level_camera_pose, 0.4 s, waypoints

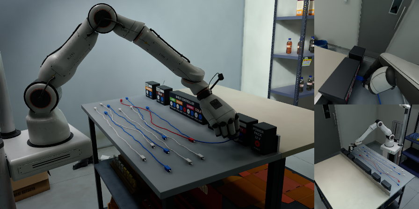R 288 450 1038, 33 93 17, 37 4 -93, 0, tips 20 57 176, 24 77 179, 9 64 89, -15 61 79, -31 60 72. Base. Camera 492, -1 28 96, 100 4 0
R572612509533593517537504407000t500500500i500500500m500500500r500500500l500500500 B500500500

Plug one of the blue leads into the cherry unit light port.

R574611512534592518538504407000t504516494i503479492l501500500
